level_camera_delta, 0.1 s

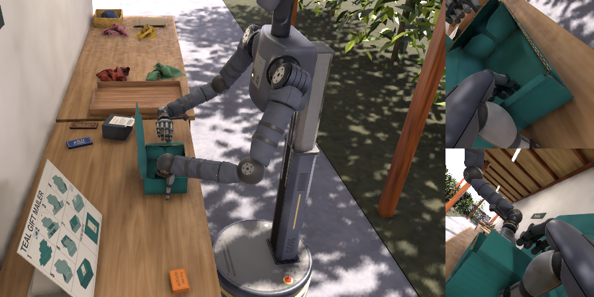R -189 964 1577, 8 56 -82, 12 -82 -55, 73, tips 15 -2 125, 21 84 125, 4 88 125, -12 84 122, -27 86 110. L -172 1046 1352, -8 100 0, 14 2 -99, 90, tips 15 6 125, 21 -100 125, 4 -99 125, -12 -99 121, -28 -98 106. Base. Camera 1062, 3 53 85, 100 -5 0

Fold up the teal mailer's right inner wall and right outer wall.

R497508499500500500494t500505501i500499500r500498500l500498500 L501516498494500497504t500500499i500500500m498492501r500500500l500499500
